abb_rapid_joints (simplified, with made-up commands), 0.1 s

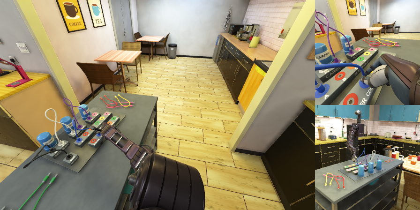R joints 17 31 15 61 5 -34 81, 541 -536 68, 70 9 -70, 14 -99 1, 0, tips 16 32 104, 14 47 107, 6 38 53, -8 36 47, -18 34 43. Torso joints 809. Base. Head -78 37. Camera 64 -85 685, 16 -78 -60, -98 -20 0
MoveAbsJ [16.7,31.4,15.3,60.9,5.3,-33.6,81.0], v10, fine, tool0;
g_MoveTo 0.0;
Set_thumb [15.9,32.3,103.9];
Set_index [14.2,47.4,106.7];
Set_middle [5.7,38.1,53.0];
Set_ring [-8.3,35.5,47.1];
Set_little [-18.2,34.0,43.0];
Set_torso [809.3];
Set_base [0.0,0.0,0.0];
Set_head [-78.2,37.1];

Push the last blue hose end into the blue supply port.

MoveAbsJ [16.3,31.8,15.3,62.4,6.2,-36.1,80.5], v60, fine, tool0;
Set_thumb [14.9,53.4,94.6];
Set_index [18.8,19.4,93.1];
Set_middle [5.7,38.1,52.9];
Set_ring [-8.3,35.6,46.7];
Set_little [-17.9,34.1,43.1];
Set_base [-0.1,0.0,0.0];
